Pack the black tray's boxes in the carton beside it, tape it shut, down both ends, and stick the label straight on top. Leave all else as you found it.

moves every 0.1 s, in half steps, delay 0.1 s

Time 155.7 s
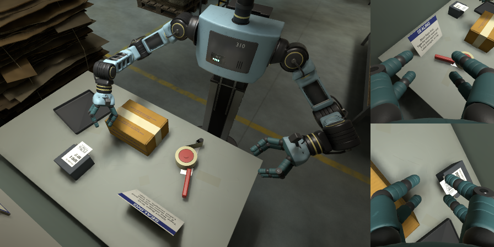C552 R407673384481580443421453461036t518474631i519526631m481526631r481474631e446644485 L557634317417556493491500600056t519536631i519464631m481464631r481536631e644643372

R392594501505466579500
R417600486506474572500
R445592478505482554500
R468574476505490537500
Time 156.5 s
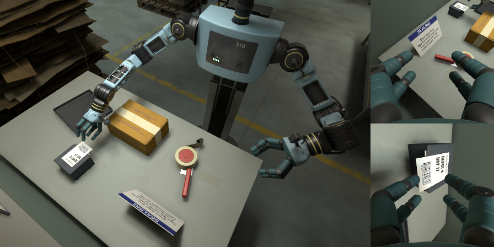C552 R388694380457567440460426446036t518474631i519526631m481526631r481474631e449649481 L557634317417556493491500600056t519536631i519464631m481464631r481536631e644643372

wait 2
R501500501
R500502500
R496516496
R492534489
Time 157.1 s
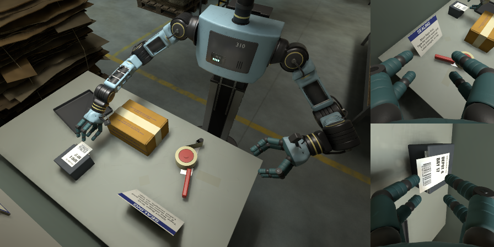C552 R388695380457567440460426446036t518474631i519526631m481526631r481474631e449650480 L557634317417556493491500600056t519536631i519464631m481464631r481536631e644643372

R486550480501502501500
R483556474
R481552474
R483540477
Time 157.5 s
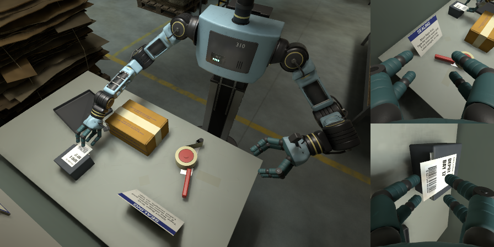C552 R385704376456567441460426446036t518474631i519526631m481526631r481474631e450653473 L557634317417556493491500600056t519536631i519464631m481464631r481536631e644643372

R490524484499500501500
R496512493
hold
hold
